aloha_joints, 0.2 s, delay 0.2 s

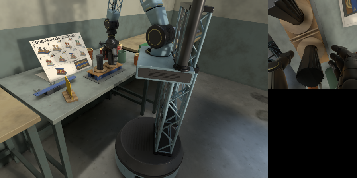R joints 33 28 -3 137 5 15 11, 418 -255 886, 1 -1 -100, 61 -79 2, 121, tips 0 -73 176, 30 72 178, 0 71 178, -30 71 178. Torso joints 533. Base. Camera 137 994 1394, 4 -85 -53, -99 -10 8
[0.571, 0.482, -0.053, 2.390, 0.096, 0.255, 0.200, 0.80, 0.000, -0.073, 0.176, 0.030, 0.072, 0.178, 0.000, 0.071, 0.178, -0.030, 0.071, 0.178, 0.533, 0.000, 0.000, 0.000]

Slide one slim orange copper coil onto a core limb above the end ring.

[0.539, 0.339, -0.088, 2.383, 0.074, 0.406, 0.220, 0.62, 0.000, -0.061, 0.176, 0.030, 0.055, 0.178, 0.000, 0.055, 0.178, -0.030, 0.059, 0.178, 0.533, 0.000, 0.000, 0.000]
